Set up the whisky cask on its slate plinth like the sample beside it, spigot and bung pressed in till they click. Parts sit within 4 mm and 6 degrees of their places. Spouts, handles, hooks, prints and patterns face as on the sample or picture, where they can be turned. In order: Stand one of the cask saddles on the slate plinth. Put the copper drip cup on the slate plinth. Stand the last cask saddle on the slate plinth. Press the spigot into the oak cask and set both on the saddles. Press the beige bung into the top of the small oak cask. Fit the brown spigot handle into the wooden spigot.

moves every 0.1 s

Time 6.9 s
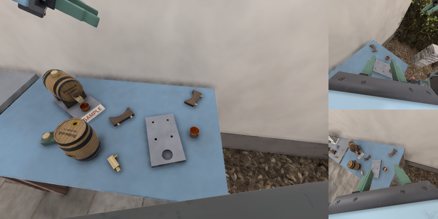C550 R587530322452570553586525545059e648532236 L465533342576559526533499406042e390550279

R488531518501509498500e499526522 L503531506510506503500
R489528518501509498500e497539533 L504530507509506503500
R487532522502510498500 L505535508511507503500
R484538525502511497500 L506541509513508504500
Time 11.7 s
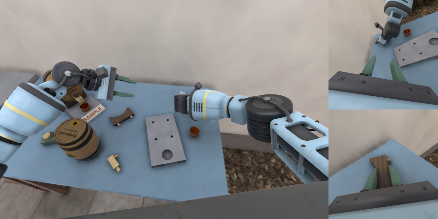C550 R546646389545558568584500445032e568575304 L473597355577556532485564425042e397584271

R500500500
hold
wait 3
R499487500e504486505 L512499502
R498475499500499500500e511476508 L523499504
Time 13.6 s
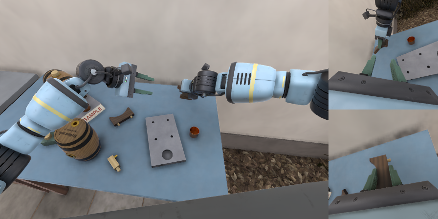C550 R529623378482577561597524498032e598553303 L490596358577555532485564425042e407584278

R485487488494484508500
R486487487494485508500
R485487487494485509500
R486488488494485509500
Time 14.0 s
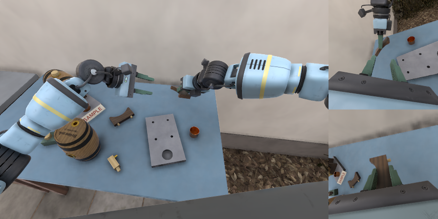C550 R523617373459578547591537517032e602549301 L490596358577555532485564425042e407584278

R486487488494485508500
R486486487494485508500
R486487486494484508500
R487487486494484508500
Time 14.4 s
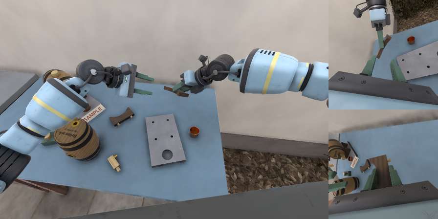C550 R516611367441575529580550533032e604551300 L490596358577555532485564425042e407584278

R486486486494484509500
R486486486494485509500
R487487487495485508500
R488487488495486507500
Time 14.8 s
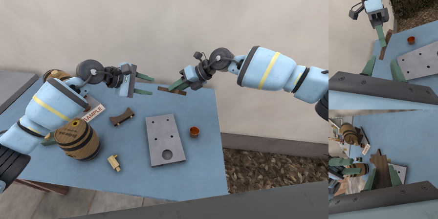C550 R511605361427568507563563545032e602557301 L490596358577555532485564425042e407584278

R490489489495488506500
R493491491496491505500
R496495495498495503500
hold
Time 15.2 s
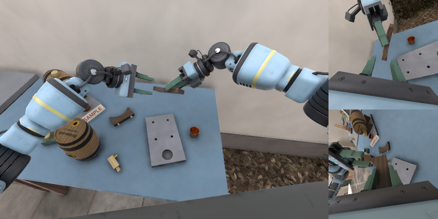C550 R507601357422562493552570549032e598559302 L490596358577555532485564425042e407584277

hold
hold
hold
L507506503500500501500
L513511505501500501500
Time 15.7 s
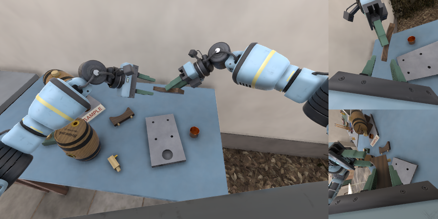C550 R507601358422562493552570549032e598559302 L492598359577556531484564425042e408584278

L516513506
L516513506501500501500
L515512506
L512510505501500501500
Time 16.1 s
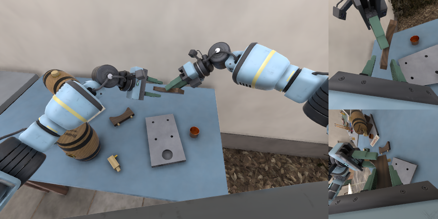C550 R507601358422562493552570549032e598559302 L498603361576556532483565426042e414585280

L507506503
hold
hold
L499500500500500500460
L499500500500500500460
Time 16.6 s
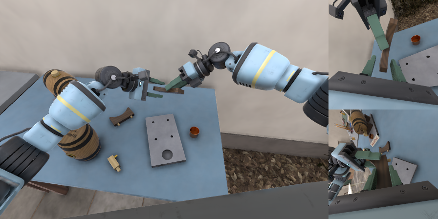C550 R507601358422562493552570549032e598559302 L499604362576556532483565426042e416585280

L500500500500500500460
L500500500500500500473
hold
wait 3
R500500500500500500516
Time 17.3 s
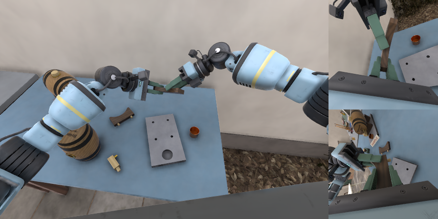C550 R507601358422562493552570549032e598559302 L499604362576556532483565426015e416585280

hold
hold
hold
R505496500
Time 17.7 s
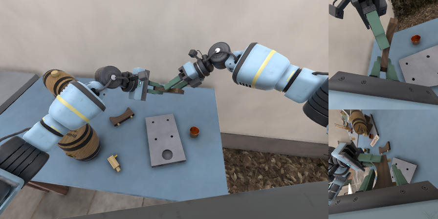C550 R507601358422562493552570549048e598559302 L499605362576556532483565426015e416585280

R514489501
R521484502
R523484501501499500500
R521491498503499499516
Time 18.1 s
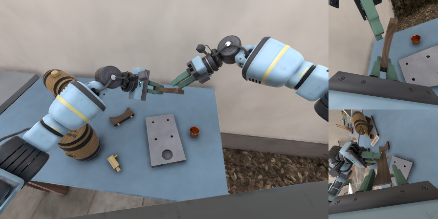C550 R515596358422562493551570550048e604556300 L499604362576556532483565426015e416585280

R516504493506499497500
R514517488509499495500 L499504498498498501500
R515526484512498493500 L497509495494495503500
R517533480514497491500 L495512494490492504500
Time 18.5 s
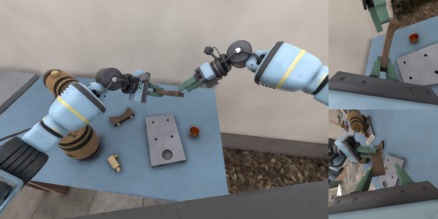C550 R522600354426568501555559559064e612556295 L499608359573561531481562424015e415586280

R518539476515496490500 L493511497488489504500
R518540475515496490500 L491511496486487503500
R516533479516497491500e519498484 L494519490486490506500
R517533480516497491500 L493519490487491507500
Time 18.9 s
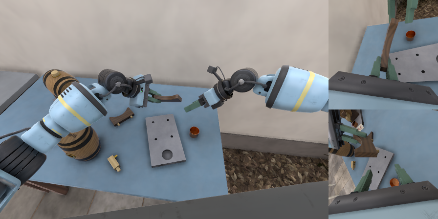C550 R530616344436576515559535573064e622557287 L496614357563572530490545411015e414585280

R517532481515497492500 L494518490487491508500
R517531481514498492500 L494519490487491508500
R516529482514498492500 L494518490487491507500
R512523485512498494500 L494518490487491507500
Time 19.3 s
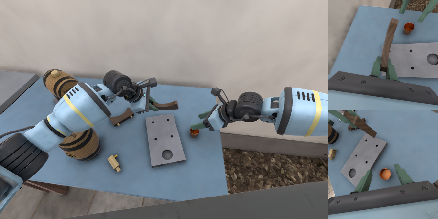C550 R537630336445578530559511580064e628559280 L493623352550583523500526404015e416584282

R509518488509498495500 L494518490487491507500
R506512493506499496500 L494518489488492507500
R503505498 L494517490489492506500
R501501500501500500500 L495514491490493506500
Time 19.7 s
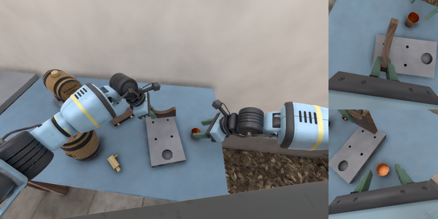C550 R539635332449578536558500582064e629562277 L490630348539591512511509401015e419583283

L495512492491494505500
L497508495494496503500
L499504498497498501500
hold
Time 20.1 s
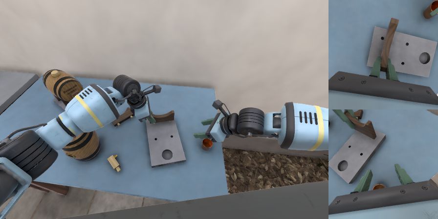C550 R540635332448577537558500582064e630562276 L489634346534594506517500402015e421583283

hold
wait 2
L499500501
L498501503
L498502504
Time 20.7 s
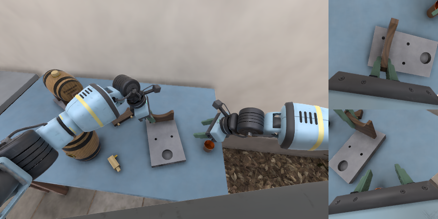C550 R540635332449577537558500582064e630562276 L488634346533594506517500402015e421583284

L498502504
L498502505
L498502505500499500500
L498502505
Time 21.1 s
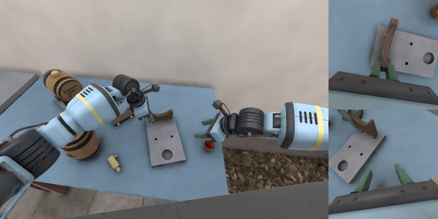C550 R540635332448577537558500582064e630562276 L487635348533594506518500402015e422583284

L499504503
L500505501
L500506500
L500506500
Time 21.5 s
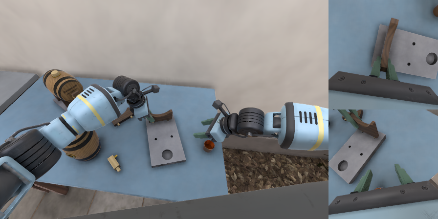C550 R540635332448577537558500582064e630562276 L487637349534594506518500402015e423583284

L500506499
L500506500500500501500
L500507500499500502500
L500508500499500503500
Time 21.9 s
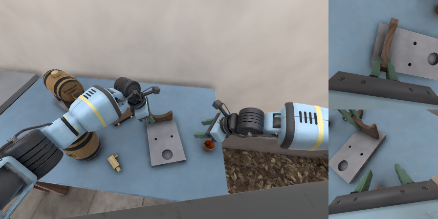C550 R540635332449577537558500582064e630562277 L487639349533594506518500402015e424584284

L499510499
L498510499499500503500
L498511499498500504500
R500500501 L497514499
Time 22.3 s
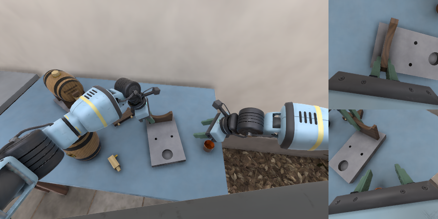C550 R540635332449577537558500582064e630563277 L487640350533594506518500402015e425584285

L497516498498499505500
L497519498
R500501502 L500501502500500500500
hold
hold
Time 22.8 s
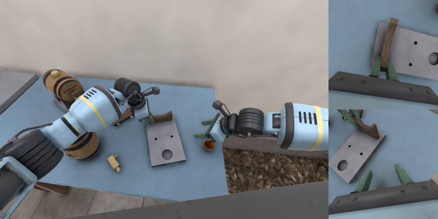C550 R540635332448578537558500582064e629562276 L487640349533594505517499401015e424583284

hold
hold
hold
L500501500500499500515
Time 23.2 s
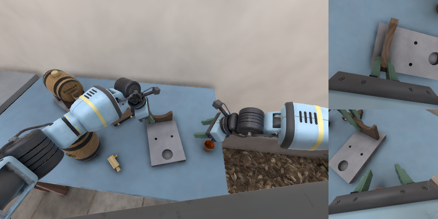C550 R540635332448577537558500582064e630562277 L487640349533594505517500401015e425583284

hold
L500501500500500500500
hold
R504500494 L499495500
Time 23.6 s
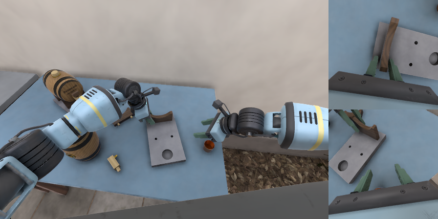C550 R540635332448577537558500582064e630562276 L487640349533594505517500402030e425584284

R512500484 L496486499
R520500475 L493478498500499500500
R524500470 L492475497500499499500
R523500471 L492476498
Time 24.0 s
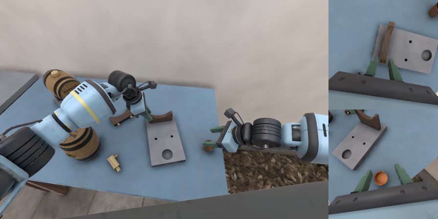C550 R548635321449577537558500581064e636560267 L484630349533594506518500402030e420581284

R518501477499500500500 L493480499
R512501485 L495486499500500500500
R505501493
L500498500
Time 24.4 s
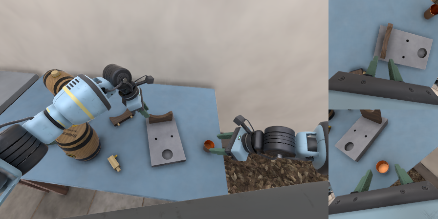C550 R553635315448578536558500581064e641558260 L483625348533594506518500402030e417579285

L500500500
R500500500
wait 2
R495510503
R490519505
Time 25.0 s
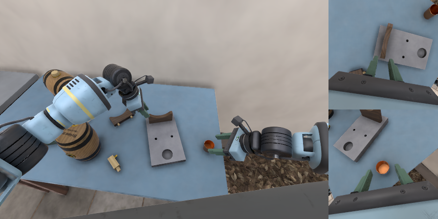C550 R551638316448578536558500582064e640559261 L483625348533594506518500402030e417579285

R489521506e489513515
R491518505
R494510503
hold
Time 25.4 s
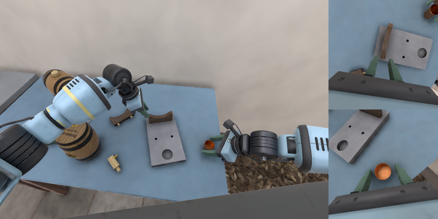C550 R548644318448578536558500582064e636564266 L483625348533594506518500402030e417579285

hold
R500500500500500499474
hold
hold
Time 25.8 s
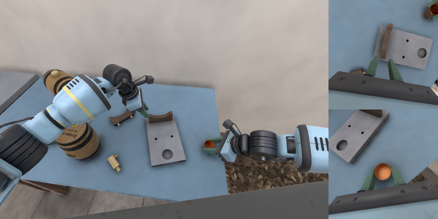C550 R548644318449578536558500582041e636564266 L483625348533594506518500402030e417579285

hold
hold
R500500500500500501496
hold
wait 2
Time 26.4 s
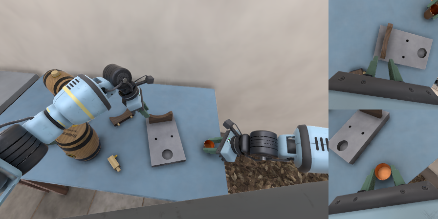C550 R548644318448578536558500582041e636564266 L483625348533594506518500402030e417579285

R500487499 L489505503499495502530
R498475499500499499500 L477510506498490504500
R489476498500496499500 L468514507498487505500
R478484495500492500500 L463516508497485505500
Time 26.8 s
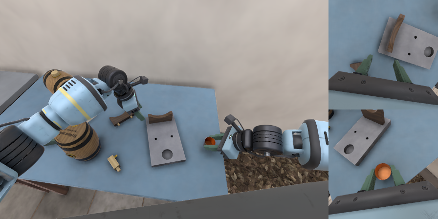C550 R546636317448578535556500583041e637561266 L474629350528596508531499405060e414579284

R464493492500488500500e485503523 L461517509497484506500
R453499490500485500500e476507532 L461517509497485506500
R448502489500482500500e470510535 L463516509497486506500
R447502488500482500500e466509535 L467514508498487506500
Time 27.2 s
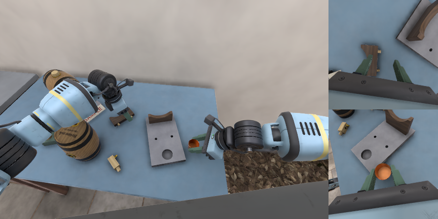C550 R527635313442578523536500593041e627564279 L457636354517598509552498415060e411579282

R450502488500483500500e465507533 L474511506498489505500
R455501489500484500500e465504529 L481508504498492503500
R464502491500487500500e470503523 L490505502499496502500
R474501494500491500500e478501516
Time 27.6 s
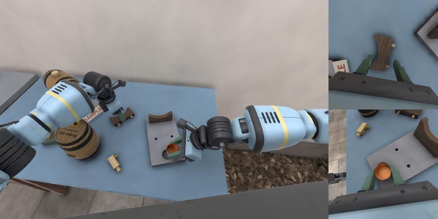C550 R507636309438578508513500599041e613566292 L448640356511599508562500422060e411579282

R487501496e488501508
R496499499
hold
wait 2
R500501500
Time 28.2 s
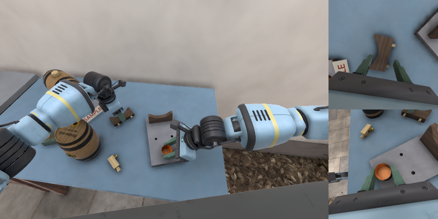C550 R504636308438578506509500600041e610566294 L448640356511599508562500422060e410579282

R501503501
R501505502500499501500
R501506502
R501506501
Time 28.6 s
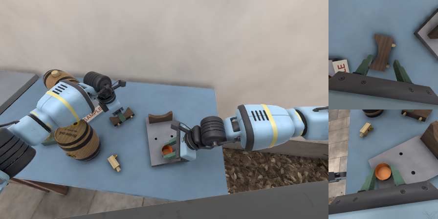C550 R504638309437578505508500600041e610567293 L448640356511599508562500422060e410579282

R501505500
R500505500
R500506500
R500506500
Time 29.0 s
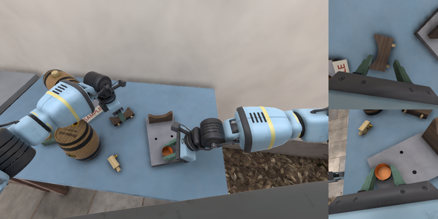C550 R504640308437578505508500600041e609568293 L448640356511599508562500422060e410579282

R500505500
R500505500
R500506500
R501506500499500499500
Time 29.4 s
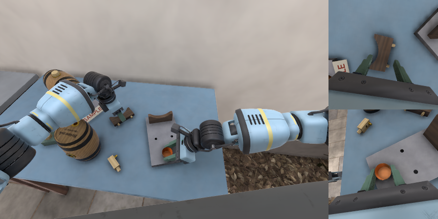C550 R504642309437577505508500600041e609570293 L448640356511599508562500422060e410579282

R502508500499501498500
R500500500500500500500
R500500500500500500500
hold
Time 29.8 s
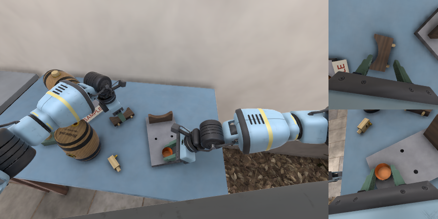C550 R504642308437578505508500600041e609570293 L448640356511599508562500422060e410579282

hold
hold
hold
R500500500500500499515
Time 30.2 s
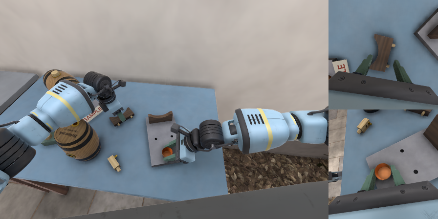C550 R504642308437578505509500600041e609570293 L448640356511599508562500422060e410579282

hold
hold
hold
R501495499 L502503501
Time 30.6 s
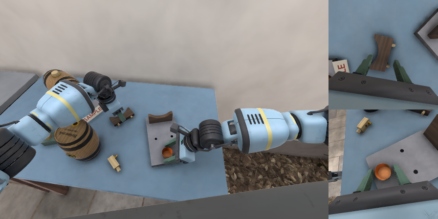C550 R504642308438578505508500600056e608570293 L448640356511599508562500422060e410579282

R504485499 L505510504
R506478500500501500500 L507515505
R506477500 L506515505
R504483499 L505511504
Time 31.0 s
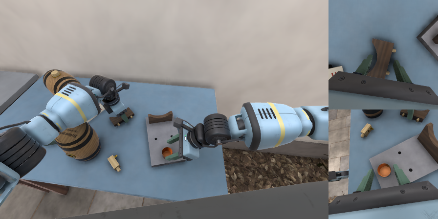C550 R506633308438578506509500600056e612566292 L451646359511599508562500422060e415580283

R501492500 L503508503
L502506502
hold
hold
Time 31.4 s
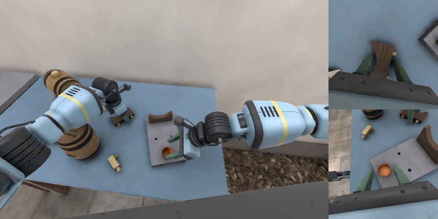C550 R506632308438578506509500600056e613565292 L452648359511599508562500422060e418581284

L500499500500500500460
L500500500500500500460
L500500500500500500460
L500500500500500500460
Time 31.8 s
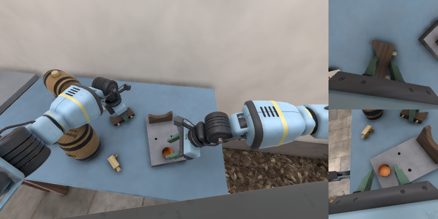C550 R506632308438578506509500600056e613565292 L451648359511599508562500422033e418580284

hold
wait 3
R495492508496501501486 L500486500
R489484517491502502500 L501473500501501501500
R484478525488503503500 L501470499505505501500
